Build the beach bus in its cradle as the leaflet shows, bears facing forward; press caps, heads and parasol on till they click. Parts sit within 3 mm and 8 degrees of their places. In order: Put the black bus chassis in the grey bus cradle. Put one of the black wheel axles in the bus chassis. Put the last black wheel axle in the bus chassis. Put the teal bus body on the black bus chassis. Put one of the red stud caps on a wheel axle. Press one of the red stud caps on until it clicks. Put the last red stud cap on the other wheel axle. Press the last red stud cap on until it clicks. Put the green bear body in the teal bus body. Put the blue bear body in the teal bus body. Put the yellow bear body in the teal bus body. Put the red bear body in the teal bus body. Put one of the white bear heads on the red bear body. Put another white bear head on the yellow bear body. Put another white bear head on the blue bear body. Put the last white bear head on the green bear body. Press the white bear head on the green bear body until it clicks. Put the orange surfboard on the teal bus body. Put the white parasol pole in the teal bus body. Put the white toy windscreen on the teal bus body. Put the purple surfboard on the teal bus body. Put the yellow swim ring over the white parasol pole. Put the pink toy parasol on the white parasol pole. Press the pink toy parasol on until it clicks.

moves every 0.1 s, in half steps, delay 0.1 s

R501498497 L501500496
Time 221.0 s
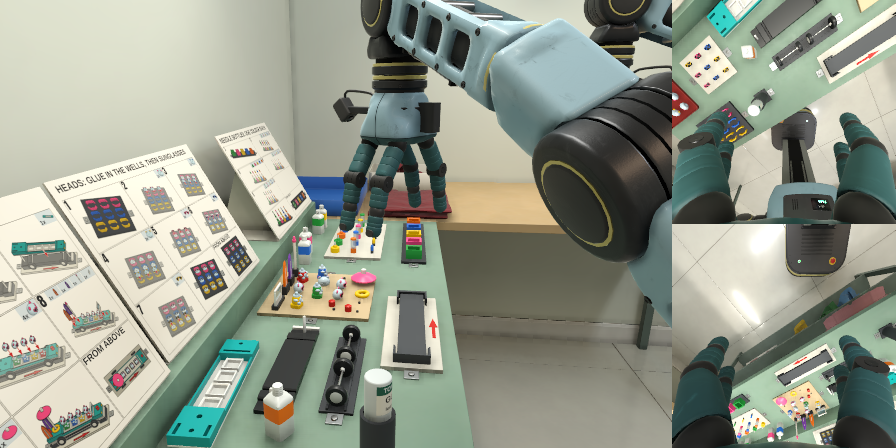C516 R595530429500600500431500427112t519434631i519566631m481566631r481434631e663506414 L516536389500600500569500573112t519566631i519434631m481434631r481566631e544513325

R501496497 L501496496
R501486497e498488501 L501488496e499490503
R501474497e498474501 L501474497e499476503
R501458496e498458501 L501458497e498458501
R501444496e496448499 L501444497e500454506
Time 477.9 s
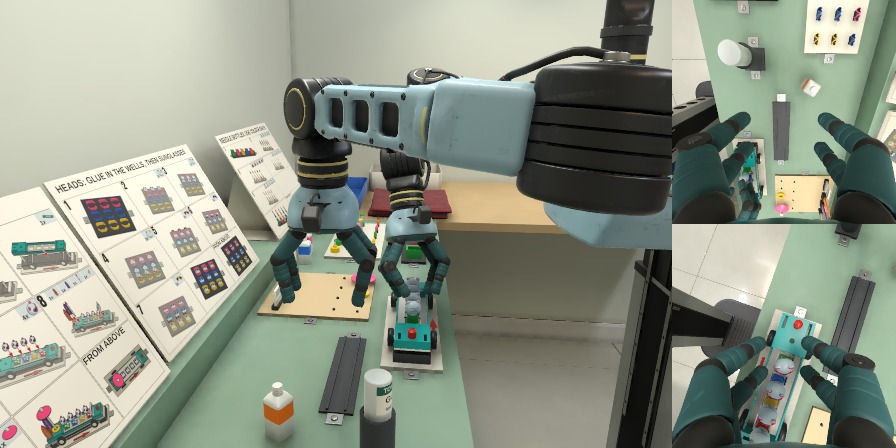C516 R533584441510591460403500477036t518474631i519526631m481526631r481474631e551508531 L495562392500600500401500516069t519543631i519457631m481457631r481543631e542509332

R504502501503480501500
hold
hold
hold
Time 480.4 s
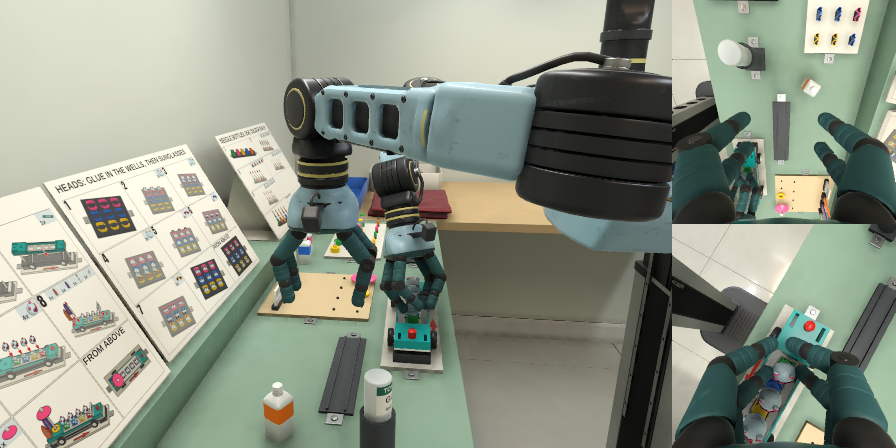C516 R533591441514591462407500464016t518483631i519516631m481520632r481480632e550511529 L495562392500600500401500516069t519543631i519457631m481457631r481543631e542510332

R502502499500506500500i500502500m500496499r500504499
R500502500500510500500m500495499r500505499
R500502500500516500500
R500500500500518500500r500505498
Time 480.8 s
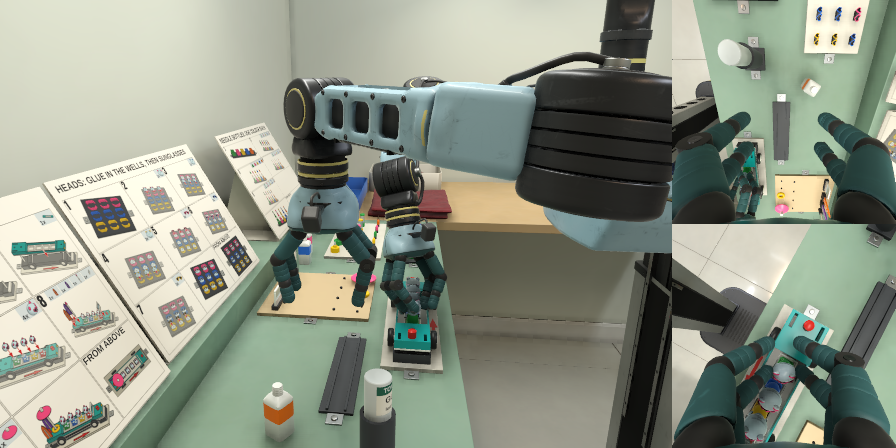C516 R533591441513591462405500468018t518483631i519517631m481520632r481480632e550511529 L495562392500600500401500516069t519543631i519457631m481457631r481543631e542510332

R500500500498522501500m500494498r500506498
R501500502498522501500
R501502502500524500500m500493498r500507498
R500500500500524500500
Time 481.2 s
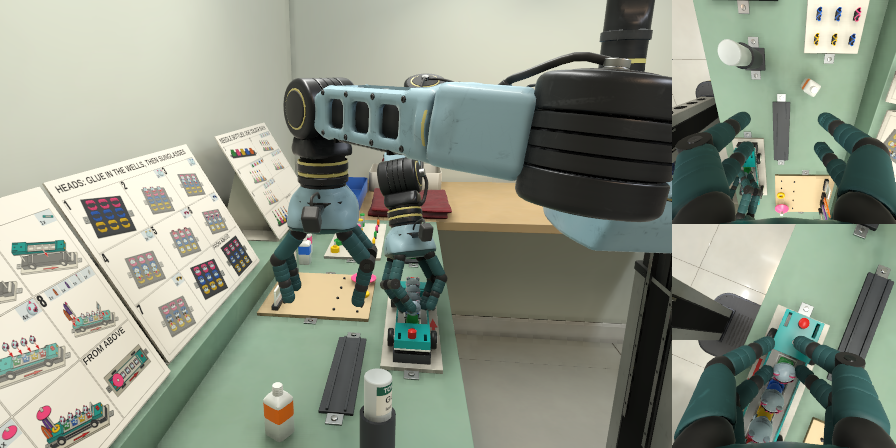C516 R532591441508591460402500479018t518483631i519518631m481520632r481480632e550509529 L495562392500600500401500516069t519543631i519457631m481457631r481543631e542510332

R500500500500522500500
R500500500500522500500m500492498r500508498
R501502502500520500500
R501500502500516500500m500491497
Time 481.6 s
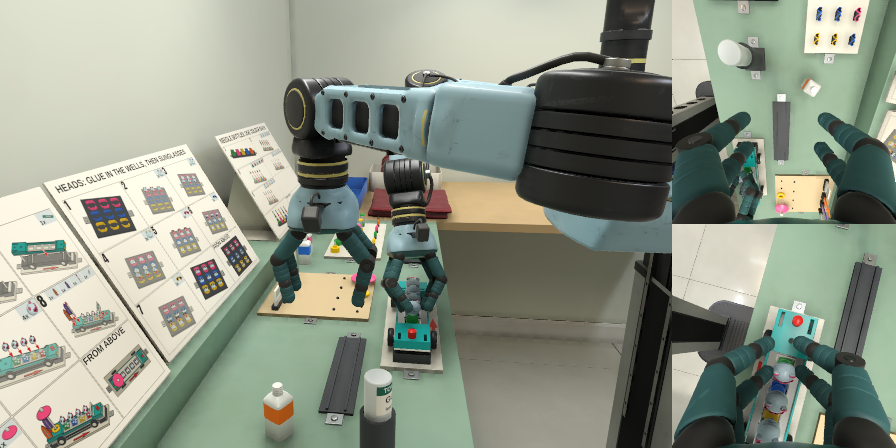C516 R532591441503591459400500492018t518483631i519518631m481520632r481480632e551507529 L495562392500600500401500516069t519543631i519457631m481457631r481543631e542510332

R501500502500510500500r500509497
hold
Rm500490497
Rr500510497
